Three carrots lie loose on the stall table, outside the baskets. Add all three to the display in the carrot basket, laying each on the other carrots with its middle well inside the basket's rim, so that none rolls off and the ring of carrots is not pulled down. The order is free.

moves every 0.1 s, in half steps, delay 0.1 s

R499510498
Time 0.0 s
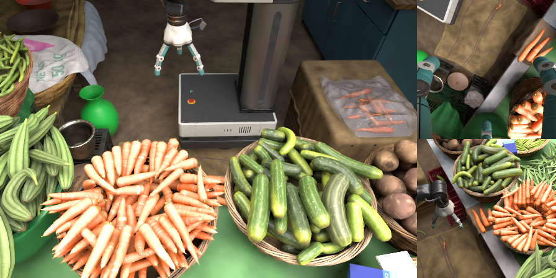C547 R479648470500600499506499400142t500418647i571541647m429541647e484588494

R484510486499504491500
R463508469496508479500
R448504453494512468500
R442500447494514466500
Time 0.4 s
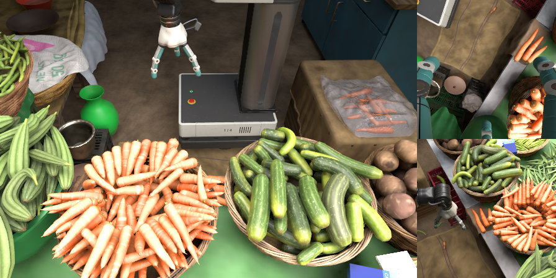C547 R474648464512599497501496400142t500418647i571541647m429541647e473588490

R441496443494516466500
R444492439494514466500
R448490434494514466500
R445486433497512466500
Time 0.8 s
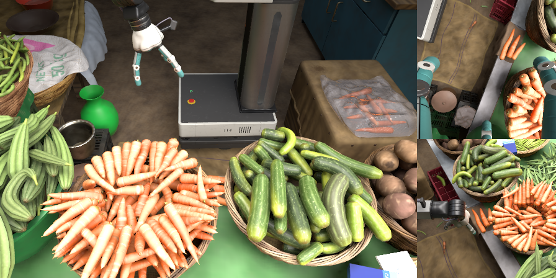C547 R463644453535593490489494401142t500418647i571541647m429541647e451588481

R443482430499512465500
R440480429499512465500
R439476428499512465500
R440474427499512465500
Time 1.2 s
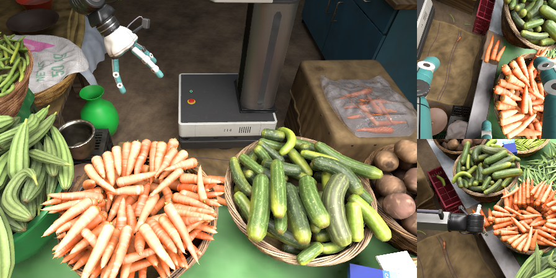C547 R452637438555582486480497402142t500418647i571541647m429541647e429588469

R444476429499510469500
R453478438500508474500
R466488458500506481500
R484502479
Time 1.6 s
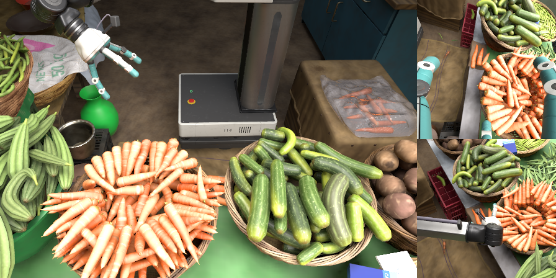C547 R443629426569571482473501404142t500418647i571541647m429541647e413588458

R497512495
hold
hold
R485516488
R468516473
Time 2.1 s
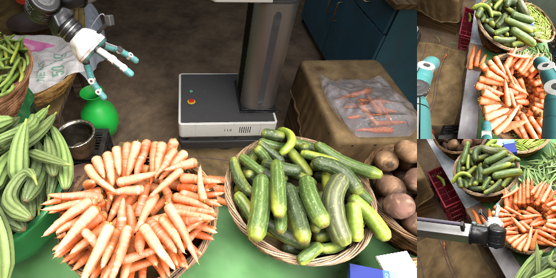C547 R443629426569570482473501404142t500418647i571541647m429541647e412588457

R451516461
R442516454501500497500
R442514454
R447516455
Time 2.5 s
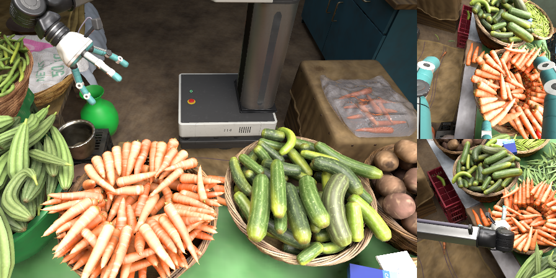C547 R433629418570569482473502404142t500418647i571541647m429541647e401588449

R463514469
hold
R495516496
hold
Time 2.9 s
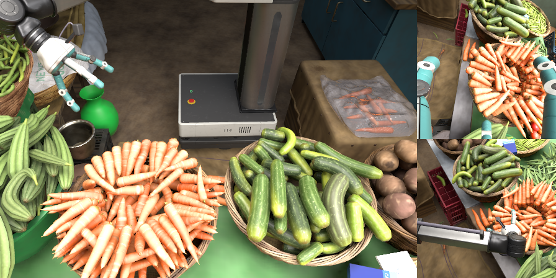C547 R427629413570569482473502404142t500418647i571541647m429541647e397588445

hold
R516520502493498507500t500504500i497498500m503498500
R539528508481492515500t500507500i494496500m506496500
R560532516474488522500t500510500i492495500m508495500
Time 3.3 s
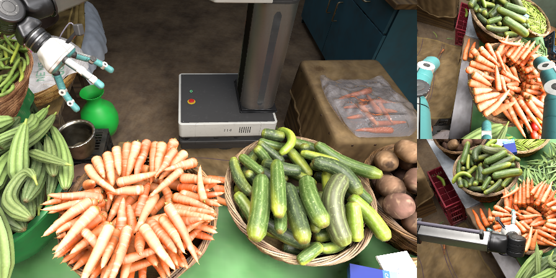C547 R429630414568571480474498403142t500421647i569540647m431540647e402588448

R565534515470488524500t500510500i491495500m509495500
R563532516471488526500t500509500i491495500m509495500
R565528515473486525500t500507500i491495500m509495500
R562528515474486526500t500505500i491495500m509495500
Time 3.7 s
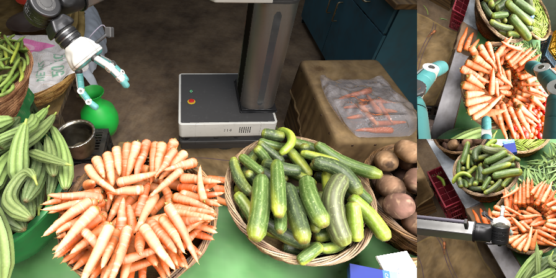C547 R442633417557576471485474404118t500433647i558533647m442533647e420588457

R564526514474486526500t500505500i491495500m509495500
R565522515474486526500t500506500i491495500m509495500
R565520515475486528500t500507500i491495500m509495500
R563518516475486528500t500508500i490495500m510495500
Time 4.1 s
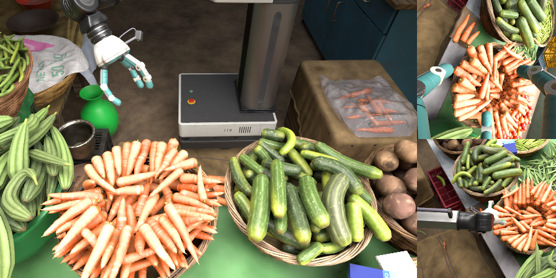C547 R455636420546580462501456410097t500440647i547527647m453527647e439588467

R563516516477486527500t500508500i490494500m510494500
R563516516478484529500t500508500i490494500m510494500
R565514515479484530500t500508500i490494500m510494500
R565512515479486530500t500508500i495497500m505497500
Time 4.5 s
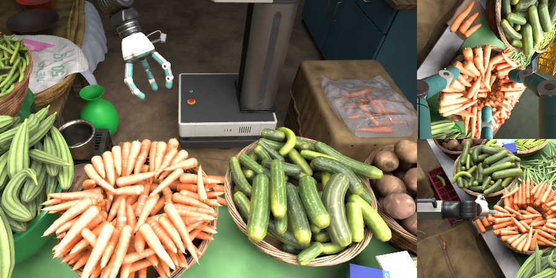C547 R468636423534581453521444420073t500450647i536521647m464521647e458588477

R564508514479486530500t500509500i495497500m505497500
R562506515479486530500t500510500i496498500m504498500
R562504515480486532500t500511500
R563504516482486531500t500510497i486492495m514492495
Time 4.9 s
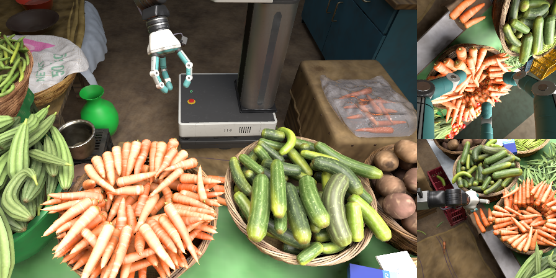C547 R481636427522580444541440431056t500461647i530517647m470517647e476588486

R565502515483486533500t500501500i499500500m501499500
R565498515483486533500t500502500i499499500m501499500
R565496515484486534500t500500501i506503502m494503502
R562494515484486534500t500501500
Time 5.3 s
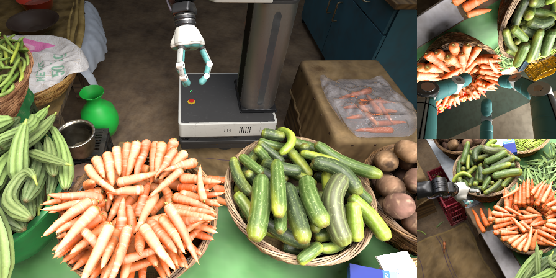C547 R495633430509576435561445444045t500467647i525515646m475514646e494588495

R562492515487488535500
R562490515487488535500
R562488515487488535500
R547492510490490525500
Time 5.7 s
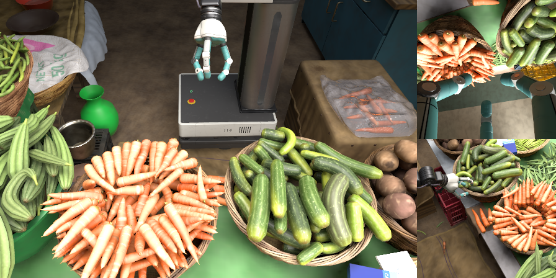C547 R508630433497570428578457455049t500467646i528516647m472516647e511588503

R522500505496496512500
R502506499
hold
hold
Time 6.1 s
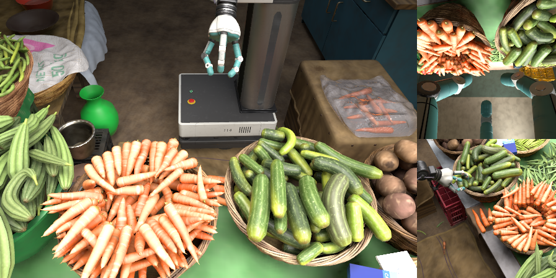C547 R512628434493567426583463459049t500467646i528516647m472516647e515588505

R498510497
R499514498
R499522498e510514505
R499530498e510524505
R498538497e510530505
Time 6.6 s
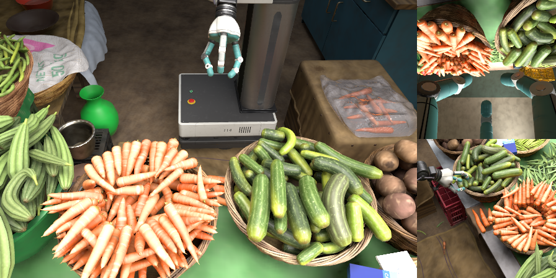C547 R512630434493567426583463459049t500467646i528516647m472516647e515590505

R498546497e510538505
R496552498e510544505
R497558499e509546503
R497564499e510546501
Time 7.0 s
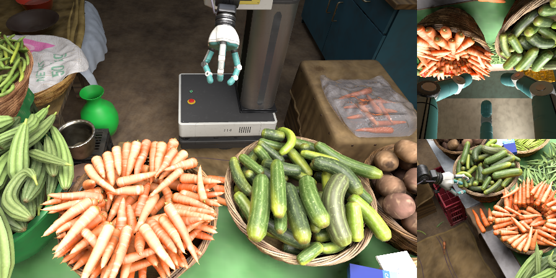C547 R512638434493567426583463459049t500467646i528516647m472516647e515599505

R499568498e509548499
R498564497e510548501
R499562498e509546503
R499562498e509546503
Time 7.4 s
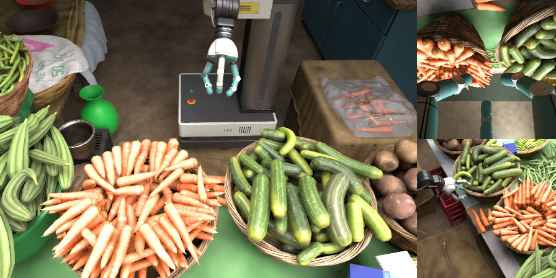C547 R512648434493568427583463458049t500467646i528516647m472516647e515609504

R499562498e509546503
R498564497e508546502
R496562498e509546503
R497562499e509546503
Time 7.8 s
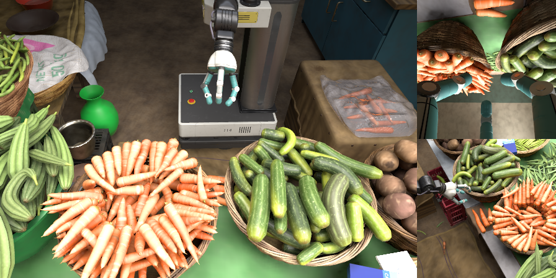C547 R512659434493568427583463458049t500467646i528516647m472516647e515619504

R499562498e509546503
R499562498e509546503
R498564497e508546502
R497560499e508546505
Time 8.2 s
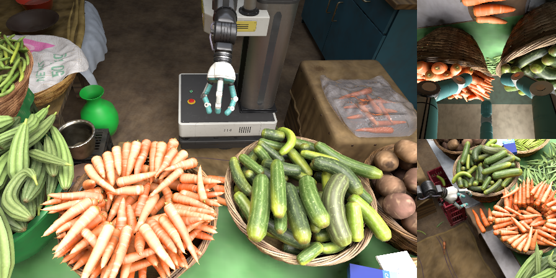C547 R512669434493568427583463458049t500467646i528516647m472516647e515629504

R499560498e509546503
R499562498e509546503
R499564498e508546502
R499564498e508546502
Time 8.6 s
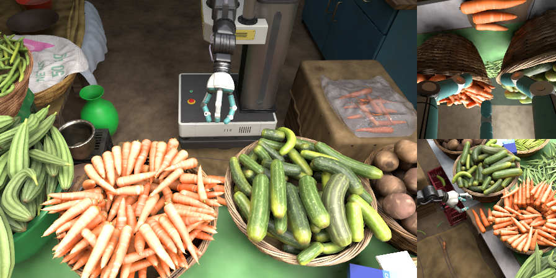C547 R512679434493568427583463458049t500467646i528516647m472516647e515639504

R499562498e508546502
R499562498e508546502
R497562499e507546503
R497562499e507546503
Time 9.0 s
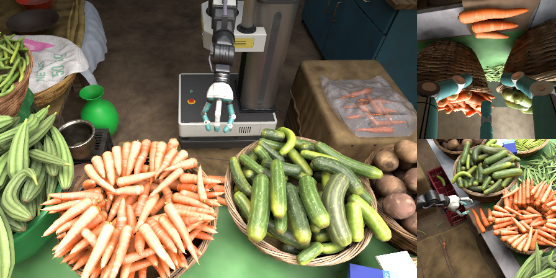C547 R512689434493568427583463458049t500467646i528516647m472516647e515649504

R499560498e507546503
R499562498e508546502
R499564498e508546502
R498562497e508546502
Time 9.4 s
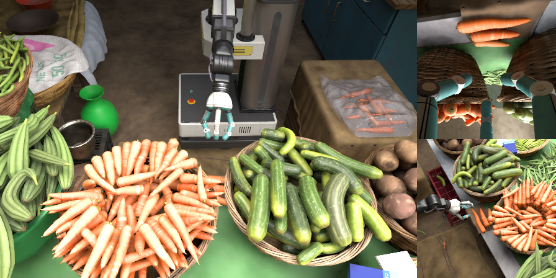C547 R512699434493568427583463458049t500467646i528516647m472516647e516659504

R499560498e507546503
R497562499e507546503
R497564499e507546503
R499562498e507546503
